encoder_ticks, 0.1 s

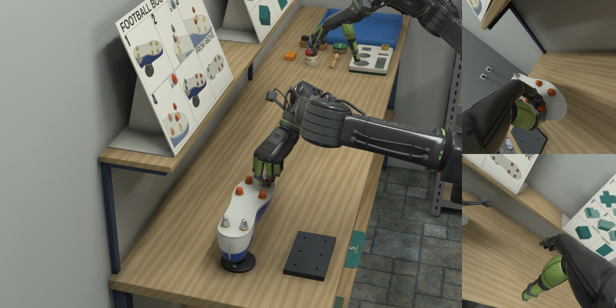R joints 102 52 -66 112 -103 99 -124, 469 -215 361, 0 0 -100, 100 0 0, 96, tips 15 -12 123, 21 106 124, 4 106 125, -13 107 122, -28 104 102. L joints 101 14 -110 86 75 -100 134, 531 108 142, 0 0 -100, -44 -90 0, 9, tips 16 -34 124, 24 -58 125, 6 -59 125, -10 -40 63, -21 -40 56. Torso joints 405. Base. Camera 21 1531 1074, 34 -80 -49, -92 -39 0
3212,2637,1297,3321,881,3176,637,96,15,-12,123,21,106,124,4,106,125,-13,107,122,-28,104,102,3195,2210,800,3032,2901,912,3573,9,16,-34,124,24,-58,125,6,-59,125,-10,-40,63,-21,-40,56,405,0,0,2048

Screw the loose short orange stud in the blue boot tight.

3209,2639,1295,3324,879,3174,638,96,15,-12,123,21,106,124,4,106,125,-13,107,122,-28,104,102,3221,2292,778,3164,2795,1053,3379,0,16,-47,120,23,-53,124,6,-53,122,-10,-40,60,-20,-41,55,407,0,0,2048
